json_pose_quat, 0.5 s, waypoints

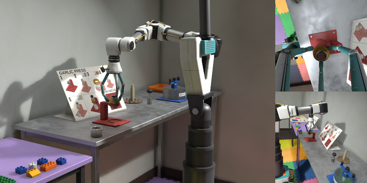R 447 110 127, 0 0 -100, 75 -66 0, 58, tips 0 -35 199, 31 18 200, -31 18 200. Base. Camera -744 1829 551, 51 -84 -18, -85 -52 1
{"arm": {"position": [0.447, 0.110, 0.127], "rotation": [0.001, 0.911, 0.413, 0.000], "gripper": 0.058, "thumb": [0.000, -0.035, 0.199], "index": [0.031, 0.018, 0.200], "middle": [-0.031, 0.018, 0.200]}, "base": [0.000, 0.000, 0.000]}

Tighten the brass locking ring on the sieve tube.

{"arm": {"position": [0.447, 0.109, 0.127], "rotation": [0.000, 0.521, 0.854, 0.001], "gripper": 0.066, "thumb": [0.000, -0.039, 0.200], "index": [0.035, 0.019, 0.199], "middle": [-0.034, 0.020, 0.199]}}
